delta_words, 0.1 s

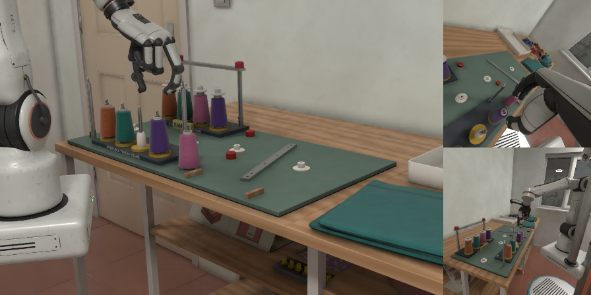R -172 260 1463, 1 100 0, 91 -1 -42, 58, tips 21 26 177, 34 106 179, 8 106 178, -14 57 94, -31 55 85. Base. Camera 466, -1 28 96, 100 3 0

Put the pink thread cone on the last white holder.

R right 17 up 38 near 23 tipnear 1 cw 2 close 1t500500500i500500500m500500500r500499500l500500500 B500500500
